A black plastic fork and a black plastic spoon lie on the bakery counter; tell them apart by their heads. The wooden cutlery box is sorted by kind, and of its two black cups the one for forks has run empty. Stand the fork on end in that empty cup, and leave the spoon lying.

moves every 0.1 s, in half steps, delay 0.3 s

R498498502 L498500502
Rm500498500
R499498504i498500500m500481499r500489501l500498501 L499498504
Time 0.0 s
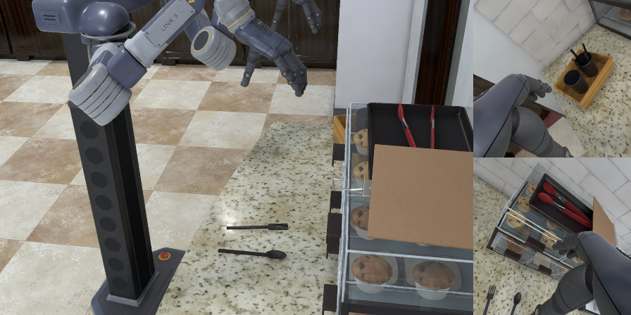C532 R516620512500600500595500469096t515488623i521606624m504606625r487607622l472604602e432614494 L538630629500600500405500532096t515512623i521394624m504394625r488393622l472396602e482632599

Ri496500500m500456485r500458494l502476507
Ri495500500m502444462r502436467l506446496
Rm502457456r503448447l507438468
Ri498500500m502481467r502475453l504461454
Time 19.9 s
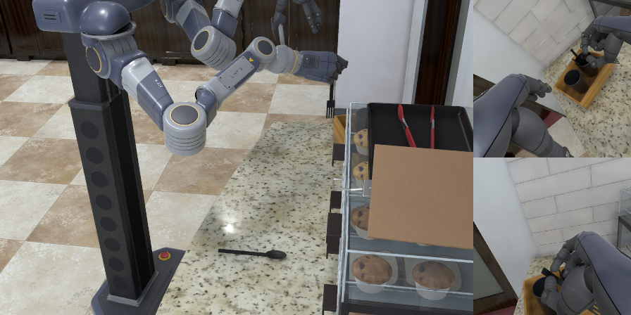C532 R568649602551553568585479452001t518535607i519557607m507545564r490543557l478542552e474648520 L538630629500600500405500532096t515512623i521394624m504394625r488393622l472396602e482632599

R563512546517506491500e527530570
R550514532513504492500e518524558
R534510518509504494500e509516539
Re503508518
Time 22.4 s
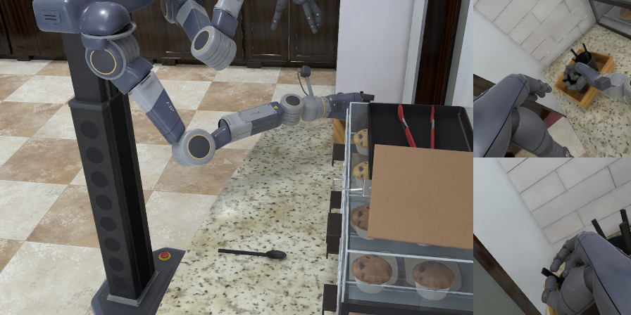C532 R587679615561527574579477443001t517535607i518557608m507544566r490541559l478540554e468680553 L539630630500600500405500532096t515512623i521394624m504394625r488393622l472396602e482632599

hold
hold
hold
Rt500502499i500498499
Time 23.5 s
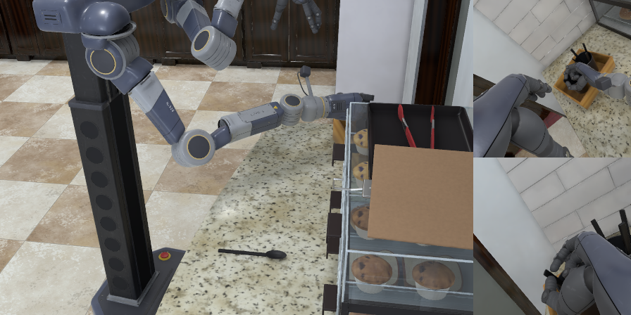C532 R586679615561527574579477443003t517534607i518559608m507545566r490541559l478540554e468680552 L539630630500600500405500532096t515512623i521394624m504394625r488393622l472396602e482632599

Rt500500499m500500505l501499503
Rm500500502r500500502
Rm500500502r500500502l500500502
hold
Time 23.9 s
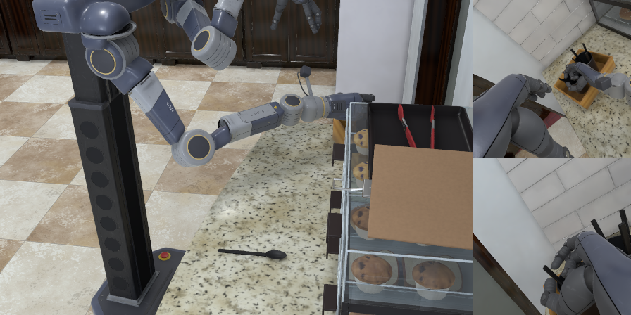C532 R586679615561527574579477443006t517532607i518562608m507544572r490539563l479539558e468680552 L539630630500600500405500532096t515512623i521394624m504394625r488393622l472396602e482632599

Rr500500502
R496492499t500493500i499507499r500501501
R491482495t499485501i498515499
R486470490t498484502i498516501
R477460486
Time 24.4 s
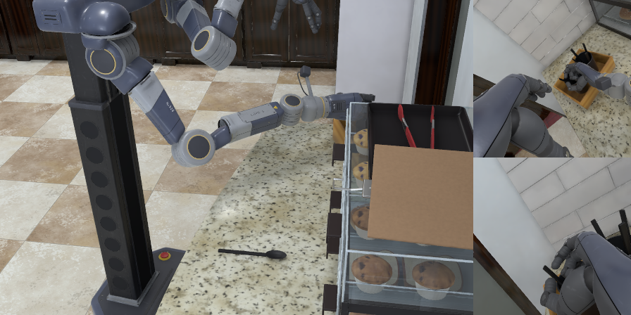C532 R586679614561527574579477443007t517531606i518563608m507544574r490540566l479539560e468679552 L539630630500600500405500532096t515512623i521394624m504394625r488393622l472396602e482632599

R468452477t499495501e497480448
R456450469e489480439
R449452464t500499500
R449458466
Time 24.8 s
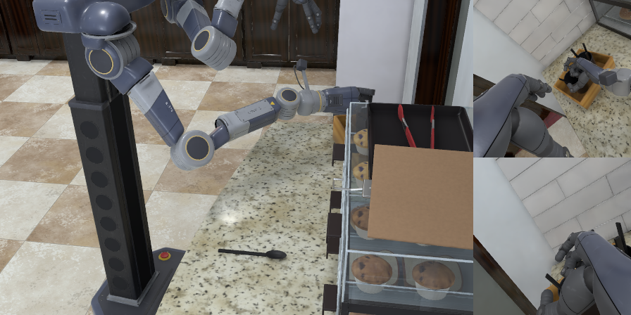C532 R582671611561527574579477443031t515515608i516579609m507544574r490540566l479539560e467677544 L539630630500600500405500532096t515512623i521394624m504394625r488393622l472396602e482632599

R454464471500498500500
R463470476
R475480484
R489490494
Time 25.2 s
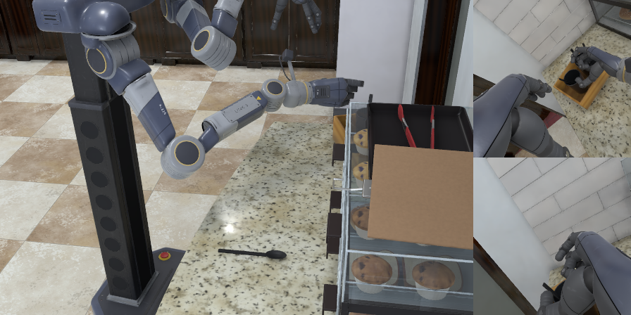C532 R571662603561527574579477443032t515515608i516579609m507544574r490540566l479539560e461675532 L538630629500600500405500532096t515512623i521394624m504394625r488393622l472396602e482632599

hold
hold
hold
hold
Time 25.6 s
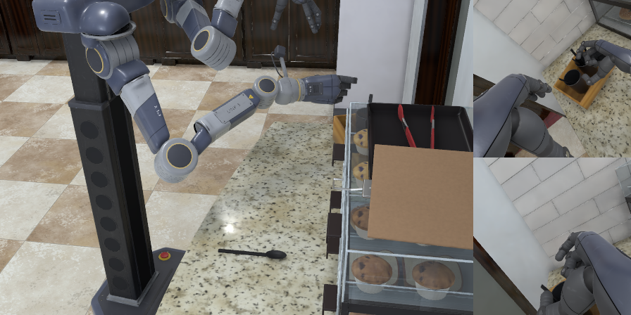C532 R568659601561528574579477444032t515515608i516579609m507544574r490540566l479539560e459674529 L538630629500600500405500532096t515512623i521394624m504394625r488393622l472396602e482632599

hold
hold
hold
hold
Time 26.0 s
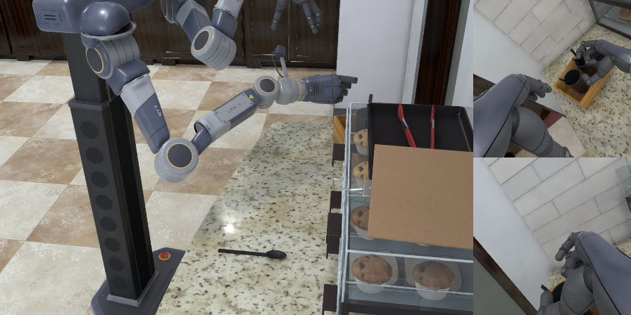C532 R568659601561527574579477444032t515515608i516579609m507544574r490540566l479539560e459674529 L538630629500600500405500532096t515512623i521394624m504394625r488393622l472396602e482632599

hold
hold
hold
hold
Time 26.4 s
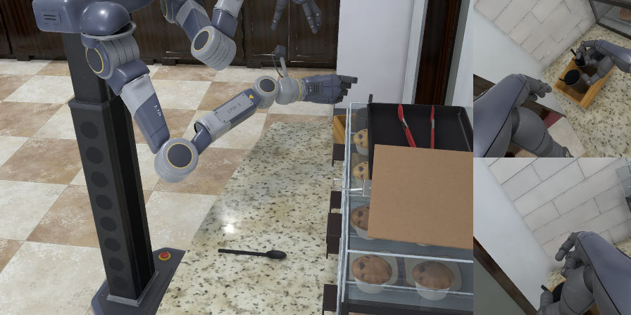C532 R568659601561527574579477444032t515515608i516579609m507544574r490540566l479539560e459674529 L538630629500600500405500532096t515512623i521394624m504394625r488393622l472396602e482632599

done
